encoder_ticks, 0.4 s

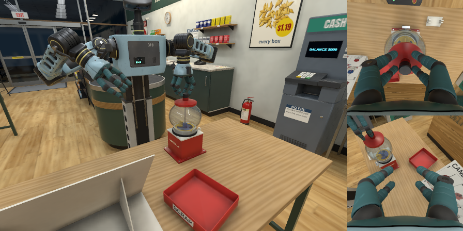R joints 32 63 -14 105 100 -77 54, 514 -261 386, 36 64 -68, 87 -49 0, 46, tips 19 -31 131, 19 31 131, -19 31 131, -19 -31 131. L joints 81 19 -75 90 -98 102 161, 471 27 318, 0 0 -100, -3 100 0, 26, tips 19 20 132, 19 -22 131, -19 -23 131, -19 23 131. Torso joints 773. Base. Camera 1100 -418 519, -78 49 -38, 53 85 -1
2414,2770,1890,3243,3188,1176,2666,46,19,-31,131,19,31,131,-19,31,131,-19,-31,131,2974,2261,1197,3073,929,3209,3883,26,19,20,132,19,-22,131,-19,-23,131,-19,23,131,773,0,0,2048

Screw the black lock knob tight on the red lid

2414,2770,1890,3243,3188,1176,2667,46,19,-31,131,19,31,131,-19,31,131,-19,-31,131,2975,2267,1195,3077,928,3206,3840,8,19,10,129,19,-10,128,-19,-13,129,-19,12,129,773,0,0,2048
